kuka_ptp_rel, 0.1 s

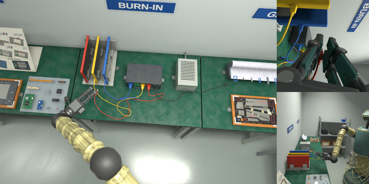R joints 114 -16 18 68 81 96 58, 953 -94 167, 40 -92 0, -23 -10 97, 11. Torso joints 553. Base. Camera 468 -171 1306, 31 -13 -94, -39 -92 0

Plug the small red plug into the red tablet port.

PTP_REL {A1 -2.21, A2 -0.18, A3 1.30, A4 -2.72, A5 -3.01, A6 -0.20, A7 -4.15}
GRIP(6.0)
